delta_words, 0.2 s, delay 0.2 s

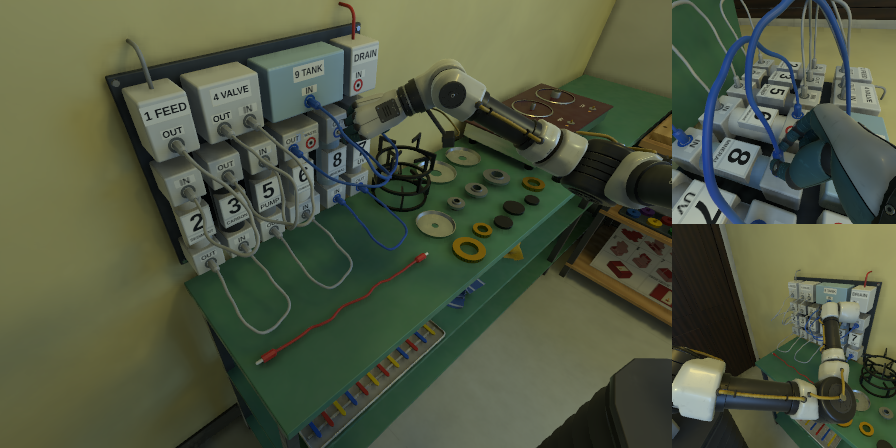R 35 395 719, -53 63 57, -73 0 -68, 4, tips 17 34 124, 16 59 125, 7 46 62, -10 43 55, -22 42 50. Base. Camera 1481, 1 67 74, 100 -1 0

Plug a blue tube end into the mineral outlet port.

R left 5 up 1 away 6 tipaway 0 close 4t500512496i502489496m500500500r500500500l501500500 B500500500
